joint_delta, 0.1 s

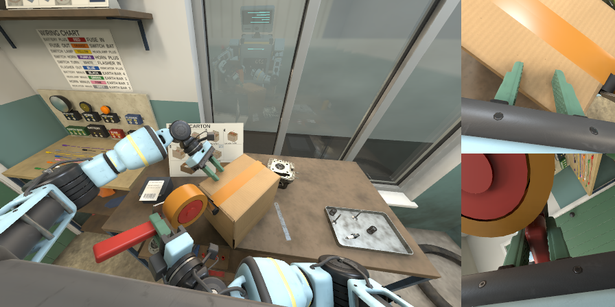R joints 49 1 -93 119 -37 -60 -2, 266 220 296, 61 79 1, -27 22 -94, 22. L joints 78 36 -68 80 108 -75 -65, 508 113 234, -13 -64 -75, -98 20 -1, 40. Torso joints 509. Base. Head 8 39. Camera 108 11 665, 77 10 -63, 13 -99 0

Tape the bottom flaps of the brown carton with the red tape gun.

R493507493488484513505479 L497498495499492504501499 B500500500
